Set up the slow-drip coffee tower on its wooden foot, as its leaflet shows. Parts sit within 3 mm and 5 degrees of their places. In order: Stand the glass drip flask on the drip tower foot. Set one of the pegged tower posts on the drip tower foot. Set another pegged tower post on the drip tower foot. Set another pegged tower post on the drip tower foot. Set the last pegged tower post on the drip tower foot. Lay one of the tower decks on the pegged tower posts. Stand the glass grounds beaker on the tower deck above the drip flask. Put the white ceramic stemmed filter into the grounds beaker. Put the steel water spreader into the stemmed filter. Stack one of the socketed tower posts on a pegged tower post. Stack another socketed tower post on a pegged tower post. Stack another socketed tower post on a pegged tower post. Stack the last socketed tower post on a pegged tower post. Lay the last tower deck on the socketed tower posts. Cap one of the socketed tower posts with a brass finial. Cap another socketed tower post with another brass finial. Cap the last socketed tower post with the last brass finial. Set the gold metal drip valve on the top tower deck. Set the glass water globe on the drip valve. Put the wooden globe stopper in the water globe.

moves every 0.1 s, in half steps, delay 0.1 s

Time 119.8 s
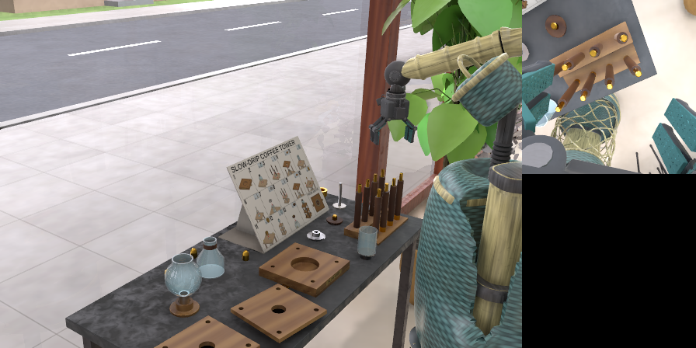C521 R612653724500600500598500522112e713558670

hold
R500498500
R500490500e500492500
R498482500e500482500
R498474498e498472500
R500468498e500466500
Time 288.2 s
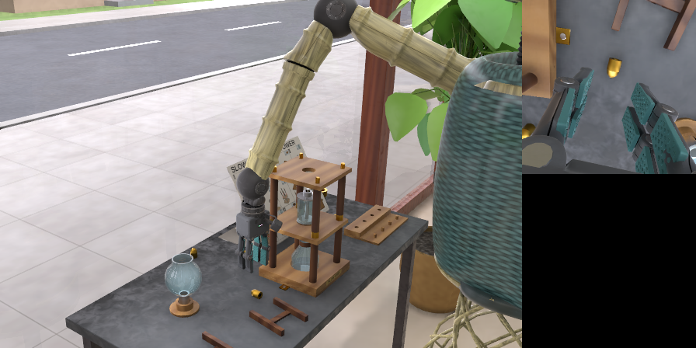C521 R497705606500600500431500428046e548542634

R500570498
R500552498
R502538500
R500524500
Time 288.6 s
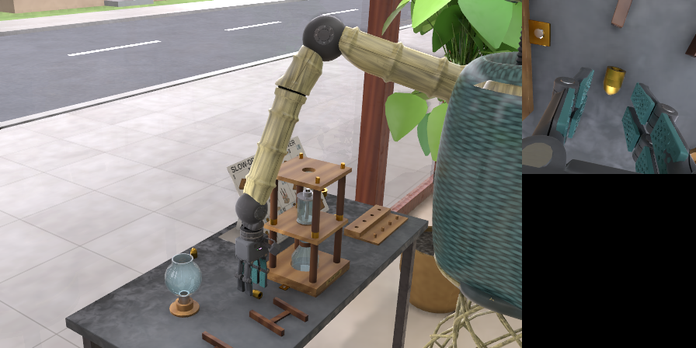C521 R496721606501600500432501426046e542556632

R500514500
R500506500
hold
hold
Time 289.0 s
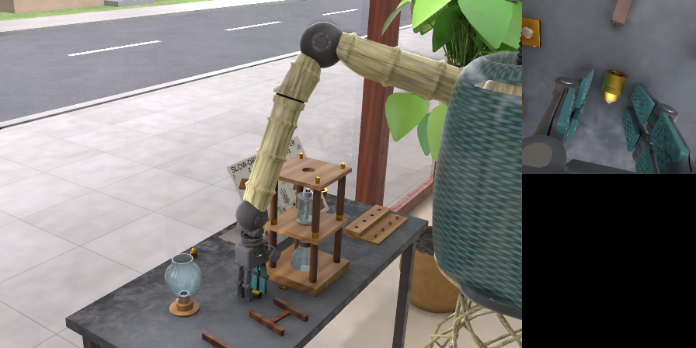C521 R496725606501600500432500426046e541559631

R500500500500500500460
R500500500500500500460
R500498500500500500460
R500498500500500502468
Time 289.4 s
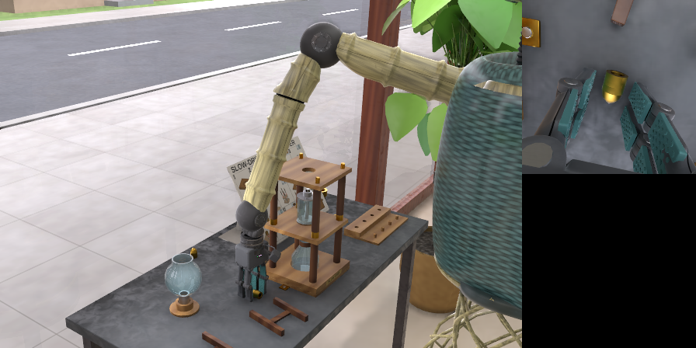C521 R496725606500600500432500426032e541559631

hold
hold
R500496500
R500484500
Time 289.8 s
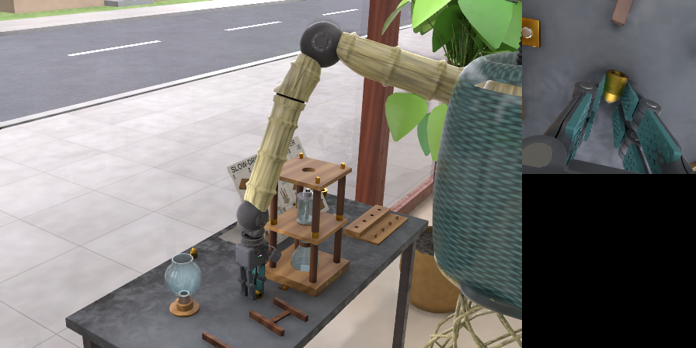C521 R496725606500600500432500426021e541558630

R500468498
R500460498
R500462500
R500472500
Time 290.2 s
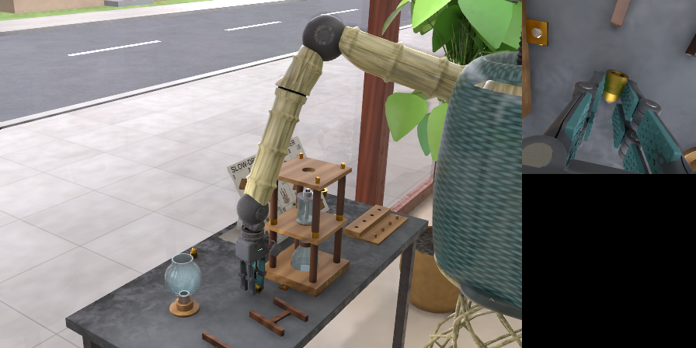C521 R496719606499600500432500427021e542554631

R500484500500500498500
R500492500
hold
hold
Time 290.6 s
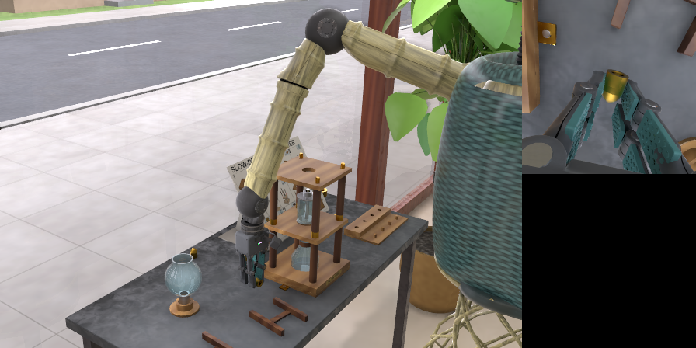C521 R496715606500600500432500426021e544550632

R500470500
R500438500
R500406500
R502384500
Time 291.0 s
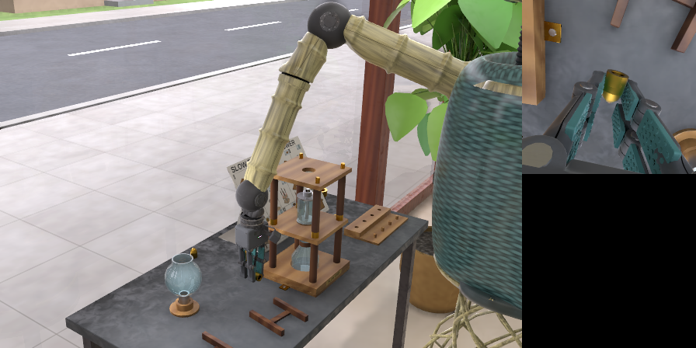C521 R496709606500600500432500426021e546545633

R500374500
R500370500
R500372498
R498368500
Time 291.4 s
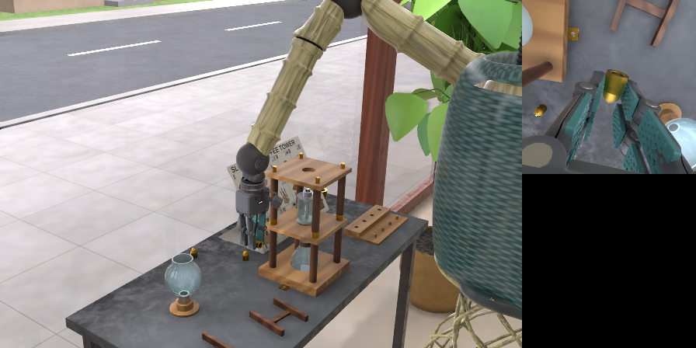C521 R496682606500600500432500426021e558526638

R500370500
R502370502
R513374513
R527382526500506498500
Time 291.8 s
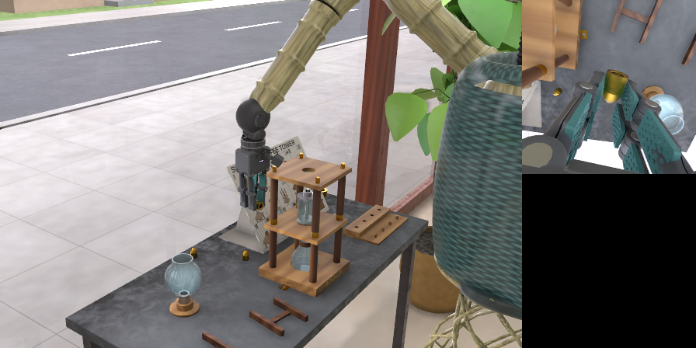C521 R497653606500600500432500426021e573510643

R538410536502534498500
R546444545506566498500e561434457
R551466549508582498500
R557478555510588499500
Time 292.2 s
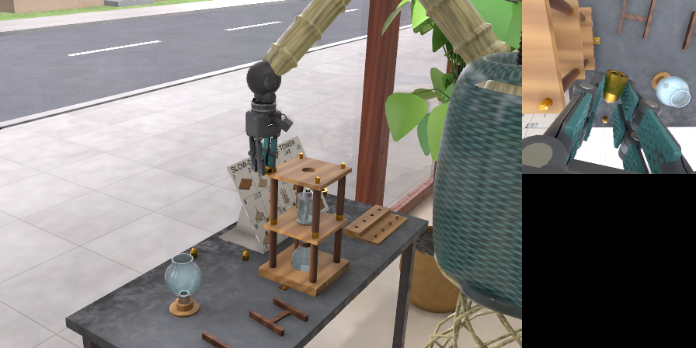C521 R505633614500600502416501446021e589496643

R568488564510590499500
R572496570508588498500
R572498570508588498500
R572498570510588499500
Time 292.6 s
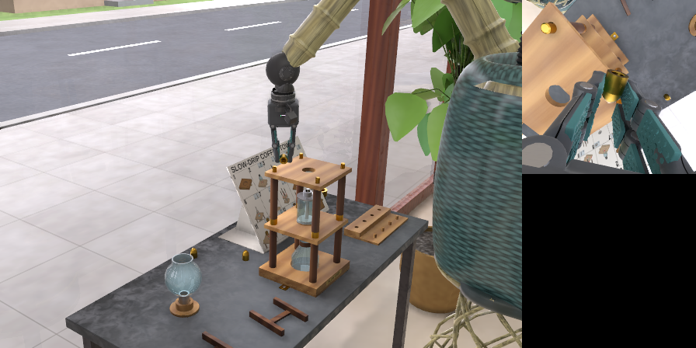C521 R519630628504600507401503512021e599485630

R574498568510590497500e515478439
R578500567508590496500e507484444
R582504567509588488500e498494460
R586504567505586480500e487504479
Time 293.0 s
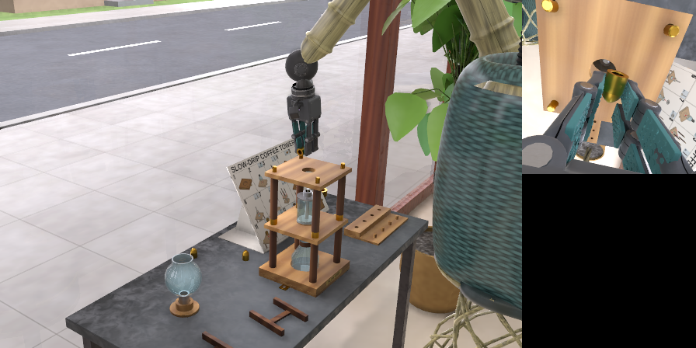C521 R536630643510599508431501572021e603480619

R590506565501584474500e478512495
R593508563500584472500e471516508
R593512561500586470500
R587516555500584470500
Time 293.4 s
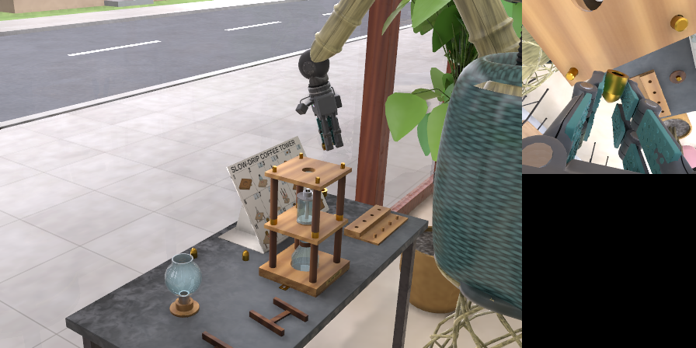C521 R556632657529596496491507599021e600482618

R575528548500584470500
R564542542498580470500
R554566533488558465500
R545584525476534463500
